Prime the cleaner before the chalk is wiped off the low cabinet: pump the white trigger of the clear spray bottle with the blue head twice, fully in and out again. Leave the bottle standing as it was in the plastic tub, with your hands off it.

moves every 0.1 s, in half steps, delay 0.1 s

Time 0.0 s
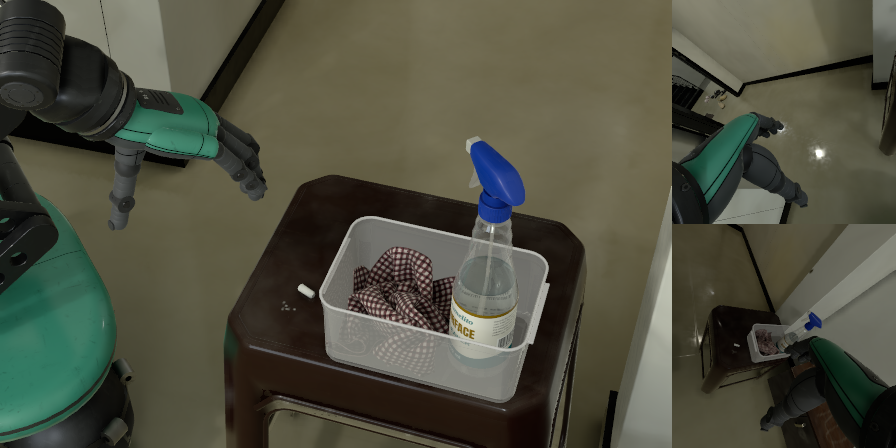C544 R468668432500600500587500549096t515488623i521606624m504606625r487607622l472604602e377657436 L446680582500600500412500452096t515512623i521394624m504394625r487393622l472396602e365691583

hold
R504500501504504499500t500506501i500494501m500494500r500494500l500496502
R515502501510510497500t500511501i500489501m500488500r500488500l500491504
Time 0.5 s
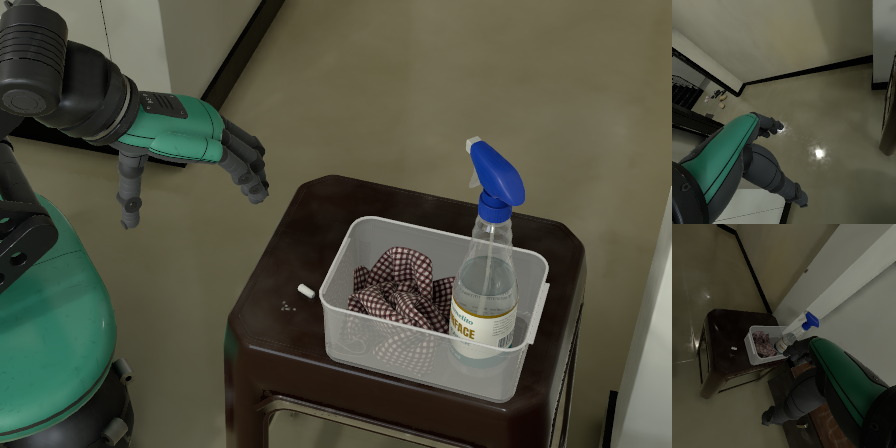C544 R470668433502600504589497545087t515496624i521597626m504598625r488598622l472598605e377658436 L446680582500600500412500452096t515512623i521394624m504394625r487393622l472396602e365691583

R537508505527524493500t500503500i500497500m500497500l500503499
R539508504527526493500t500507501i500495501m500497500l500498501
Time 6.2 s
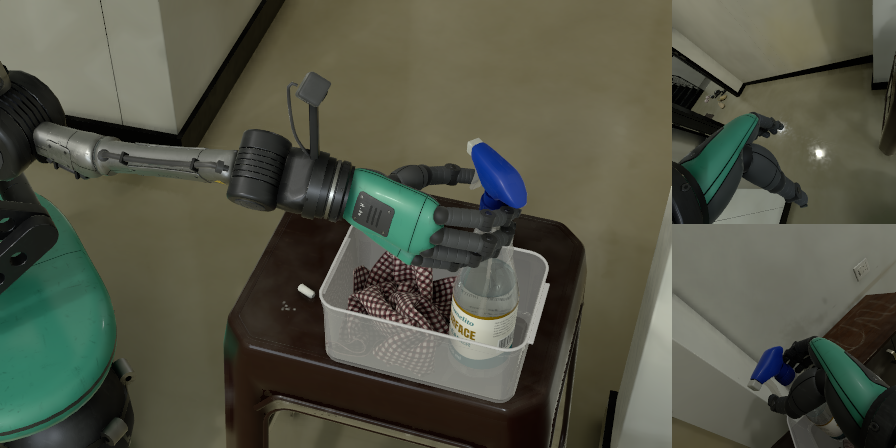C544 R538686451585526546548500412053t515515624i521582625m504583625r487582622l472581609e412692489 L446680583500600500412500452096t515512623i521394624m504394625r487393622l472396602e365691583

Rt499496500i499500500m500499500l500501500
Ri500498500
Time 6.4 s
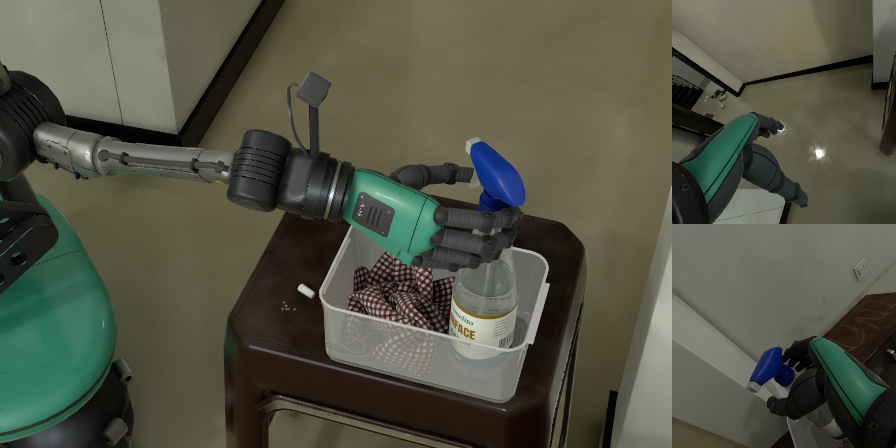C544 R538686451585526546548500412059t515511624i521585625m504586625r487584622l472586609e412692489 L446680582500600500412500452096t515512623i521394624m504394625r487393622l472396602e365691583

R500498500t500504500i500497500r500497500l500497500
R502498499t500510500i500492500m500493500r500492500l500491500
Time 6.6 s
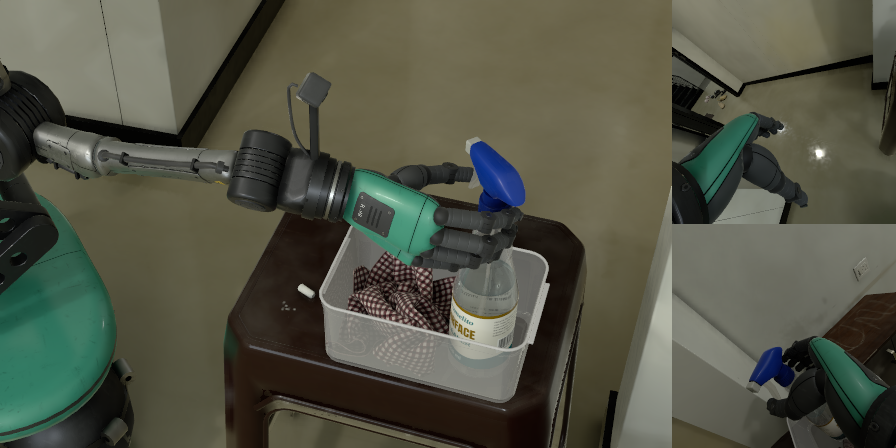C544 R538686451585526546548500412060t515510624i521585625m504585625r487584622l472586609e412692489 L446680582500600500412500452096t515512623i521394624m504394625r487393622l472396602e365691583

R503498497t500512500i500488500m500488500r500488500l500488500
R503498497t500499500i500488500m500488500r500488500l500489500
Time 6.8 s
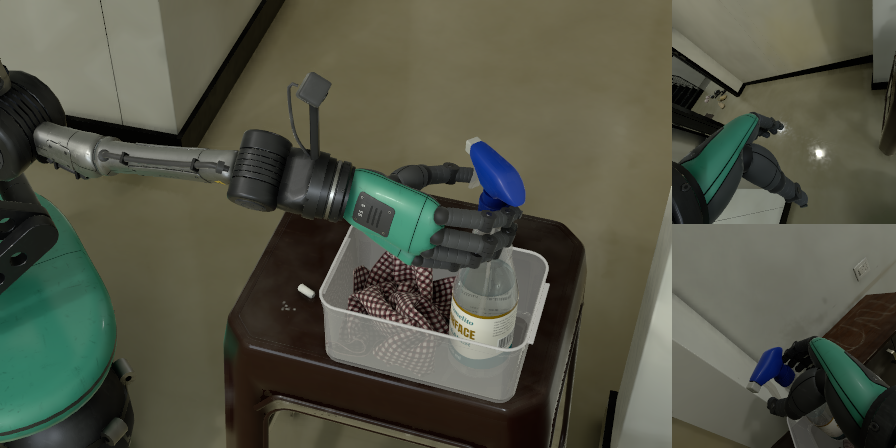C544 R538686451585526546548500412055t515513624i521582625m504583625r487582622l472582609e412692489 L446680582500600500412500452096t515512623i521394624m504394625r487393622l472396602e365691583

R503500497t501506500i500499500m501500500r500499499l500499500
R501500497t502522497i499496499m501501499r500501499l500503500
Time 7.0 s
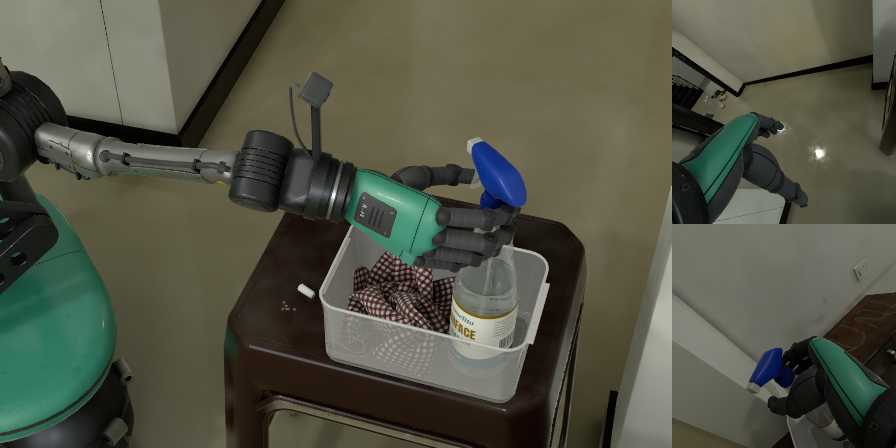C544 R539686451585526546548500412051t514510625i521575626m504576626r487574622l472573609e413692488 L446680582500600500412500452096t515512623i521394624m504394625r487393622l472396602e365691583

R501500497t503537492i499492498m500499498r500503500
R501500496t502536490i499485497m500494498r500497500
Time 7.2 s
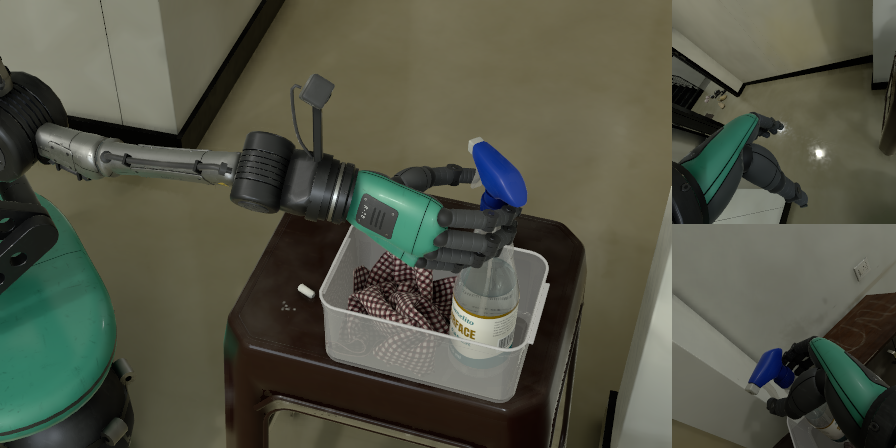C544 R539686451585526546548500412050t515513625i521578626m504579626r487577622l472575609e413692488 L446680582500600500412500452096t515512623i521394624m504394625r487393622l472396602e365691583

R501498496t503531491i500479496m500487498r500495499l500499500
R501498497t504524492i500478495m500486497r501493499l500495500
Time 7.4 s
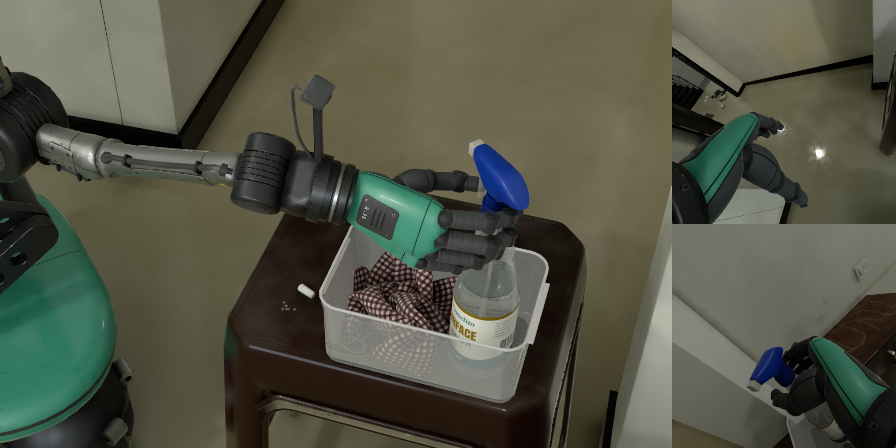C544 R539686450585526546548500412037t514526623i521578625m504579625r487578622l472577609e413692487 L446680583500600500412500452096t515512623i521394624m504394625r487393622l472396602e365691583

Rt503517495i499483497m500490498r500495499l500496500
R499500503t501507498i499496499m500498499r500499500l500501500
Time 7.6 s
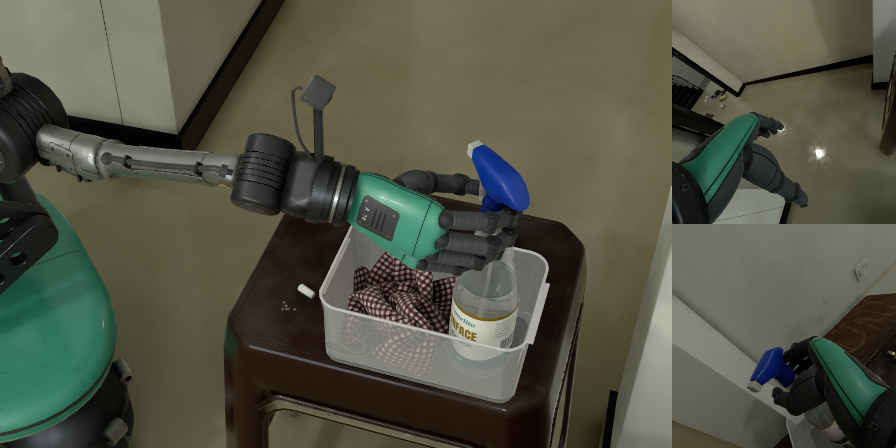C544 R539686450585526546548500412035t514526623i522575625m504577625r487576621l472575609e413692487 L446680582500600500412500452096t515512623i521394624m504394625r487393622l472396602e365691583

R497500505t501501499i499504500m500503500r500503501l500504500
R496500508i499505500m500504500r500505501l500505500
